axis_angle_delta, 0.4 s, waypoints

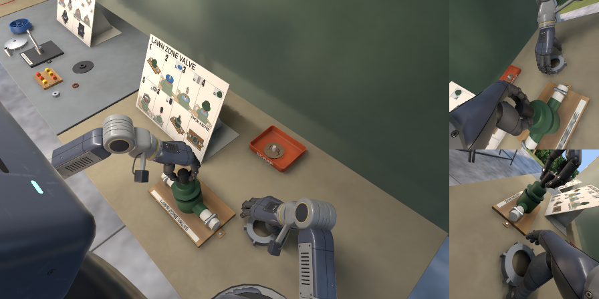R 399 -134 40, 0 0 -100, 30 95 0, 96, tips 15 -19 119, 21 113 120, 4 113 121, -13 114 117, -27 107 100. L 409 103 150, 0 0 -100, -66 76 0, 22, tips 14 -26 124, 23 -63 125, 6 -62 126, -10 -43 56, -22 -42 51. Base. Camera 57 -209 831, 56 28 -78, 41 -91 -4

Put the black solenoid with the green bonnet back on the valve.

right position: 0.0 0.0 0.0; thumb: 0.0 0.0 0.0; index: 0.0 0.0 0.0; middle: 0.0 0.0 0.1; ring: 0.0 0.0 0.0; little: 0.0 0.2 -0.2
left position: 0.0 0.0 -1.5; rotation: 0.00 -0.63 -0.78 0.1; gripper: 0.7; thumb: 0.1 -2.3 -0.7; index: -0.1 1.1 -0.3; middle: 0.0 1.2 -0.5; ring: 0.0 0.0 0.0; little: 0.0 0.0 0.0
base: 0.0 0.0 0.0
